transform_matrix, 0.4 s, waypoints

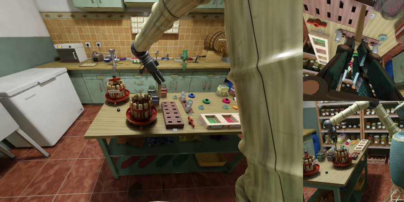R 761 -173 237, -6 -57 -82, 99 -11 0, 9. Base. Head -9 33. Camera 138 -14 488, 83 -13 -54, -16 -99 0
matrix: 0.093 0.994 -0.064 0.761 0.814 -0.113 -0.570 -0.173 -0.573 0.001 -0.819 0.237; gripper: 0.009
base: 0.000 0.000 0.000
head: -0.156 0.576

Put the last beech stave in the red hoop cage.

matrix: 0.094 0.993 -0.068 0.731 0.814 -0.116 -0.569 -0.056 -0.573 -0.002 -0.820 0.329; gripper: 0.000
